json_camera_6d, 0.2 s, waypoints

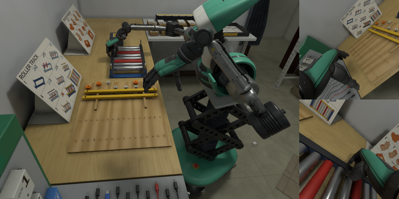R -264 -311 1428, -4 78 62, -99 4 -11, 7, tips 15 32 124, 15 62 125, 7 45 63, -10 42 56, -22 42 51. L 48 -44 718, -4 79 62, 100 6 -2, 96, tips 15 12 123, 21 -106 124, 4 -106 125, -13 -107 122, -28 -104 102. Base. Camera 710, 4 -78 -62
{"right": {"position": [-0.264, -0.311, 1.428], "rotation": [0.111, 0.621, -0.776, -0.993, 0.035, -0.114], "gripper": 0.007, "thumb": [0.015, 0.032, 0.124], "index": [0.015, 0.062, 0.125], "middle": [0.007, 0.045, 0.063], "ring": [-0.010, 0.042, 0.056], "little": [-0.022, 0.042, 0.051]}, "left": {"position": [0.048, -0.044, 0.718], "rotation": [0.054, -0.614, 0.788, 0.998, 0.063, -0.019], "gripper": 0.096, "thumb": [0.015, 0.012, 0.123], "index": [0.021, -0.106, 0.124], "middle": [0.004, -0.106, 0.125], "ring": [-0.013, -0.107, 0.122], "little": [-0.028, -0.104, 0.102]}, "base": [0.000, 0.000, 0.000]}

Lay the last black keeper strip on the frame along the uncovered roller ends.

{"right": {"position": [-0.263, -0.311, 1.428], "rotation": [0.116, 0.622, -0.774, -0.992, 0.036, -0.120], "gripper": 0.006, "thumb": [0.015, 0.031, 0.124], "index": [0.015, 0.062, 0.125], "middle": [0.007, 0.045, 0.063], "ring": [-0.011, 0.043, 0.056], "little": [-0.021, 0.042, 0.051]}, "left": {"position": [0.048, -0.044, 0.718], "rotation": [0.045, -0.612, 0.790, 0.998, 0.060, -0.011], "gripper": 0.096, "thumb": [0.015, 0.012, 0.123], "index": [0.021, -0.106, 0.124], "middle": [0.004, -0.106, 0.125], "ring": [-0.013, -0.107, 0.122], "little": [-0.028, -0.104, 0.102]}, "base": [0.000, 0.001, 0.000]}
